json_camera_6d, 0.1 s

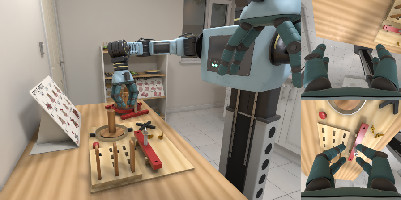R -101 13 764, 13 99 10, 82 -16 55, 24, tips 19 -20 131, 19 20 131, -19 20 131, -19 -20 131. L 195 -49 325, 0 96 28, -51 -24 82, 112, tips 19 66 131, 19 -66 131, -19 -66 131, -19 66 131. Base. Camera 1212, 0 -96 -28
{"right": {"position": [-0.101, 0.013, 0.764], "rotation": [-0.561, -0.013, 0.828, 0.818, -0.164, 0.552], "gripper": 0.024, "thumb": [0.019, -0.020, 0.131], "index": [0.019, 0.020, 0.131], "middle": [-0.019, 0.020, 0.131], "ring": [-0.019, -0.020, 0.131]}, "left": {"position": [0.195, -0.049, 0.325], "rotation": [-0.858, 0.146, -0.492, -0.513, -0.241, 0.824], "gripper": 0.112, "thumb": [0.019, 0.066, 0.131], "index": [0.019, -0.066, 0.131], "middle": [-0.019, -0.066, 0.131], "ring": [-0.019, 0.066, 0.131]}, "base": [0.000, 0.000, 0.000]}

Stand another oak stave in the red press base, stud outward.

{"right": {"position": [-0.083, 0.049, 0.681], "rotation": [-0.418, 0.013, 0.908, 0.902, -0.117, 0.416], "gripper": 0.024, "thumb": [0.019, -0.020, 0.131], "index": [0.019, 0.020, 0.131], "middle": [-0.019, 0.020, 0.131], "ring": [-0.019, -0.021, 0.131]}, "left": {"position": [0.195, -0.049, 0.325], "rotation": [-0.858, 0.147, -0.492, -0.513, -0.242, 0.823], "gripper": 0.112, "thumb": [0.019, 0.066, 0.131], "index": [0.019, -0.066, 0.131], "middle": [-0.019, -0.066, 0.131], "ring": [-0.019, 0.066, 0.131]}, "base": [0.000, 0.000, 0.000]}
